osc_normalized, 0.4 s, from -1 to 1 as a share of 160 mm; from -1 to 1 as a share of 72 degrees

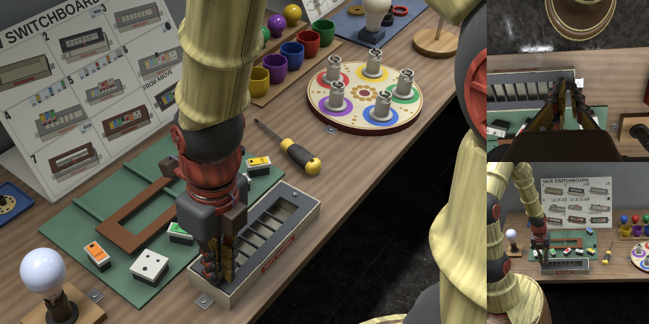R 411 -86 840, 1 0 -100, -8 100 0, 8. Camera 27 243 1533, 51 -52 -68, -72 -69 -1

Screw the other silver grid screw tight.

[-0.002, -0.002, 0.002, -0.001, 0.001, 0.010, 0.78]
